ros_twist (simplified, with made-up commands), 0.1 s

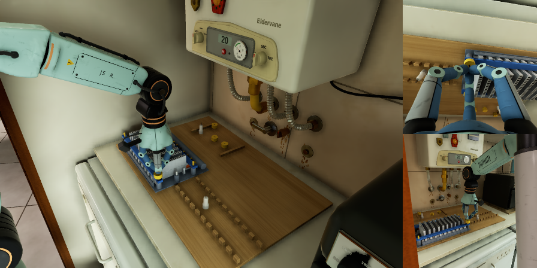R 374 38 89, 1 4 -100, 41 91 4, 1, tips 0 -11 143, 7 3 142, -6 2 142. Base. Camera 118 -526 580, 50 69 -53, 82 -58 1

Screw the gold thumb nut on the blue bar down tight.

twist: {linear: {x: 0.000, y: 0.000, z: 0.000}, angular: {x: -0.02, y: -0.06, z: 1.92}}
gripper: {position: 0.008}
thumb: {thumb_x: 0.000, thumb_y: 0.014, thumb_z: 0.000}
index: {index_x: -0.010, index_y: -0.007, index_z: -0.001}
middle: {middle_x: 0.000, middle_y: 0.000, middle_z: 0.000}
cmd_vel: {linear: {x: 0.000, y: 0.000}, angular: {z: 0.00}}
